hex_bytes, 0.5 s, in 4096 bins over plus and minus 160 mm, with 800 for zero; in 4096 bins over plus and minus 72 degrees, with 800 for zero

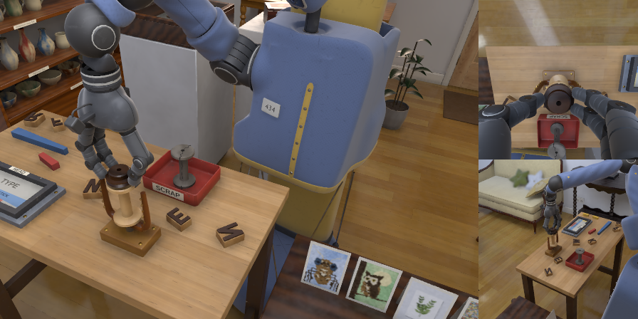R -207 458 562, 0 100 0, -88 0 47, 44, tips 0 -34 176, 15 32 178, -15 32 178. Base. Camera 646, 3 60 80, 100 -4 0

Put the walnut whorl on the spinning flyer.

8118158027F57FDDEECFB800800800800800800800800800800800800
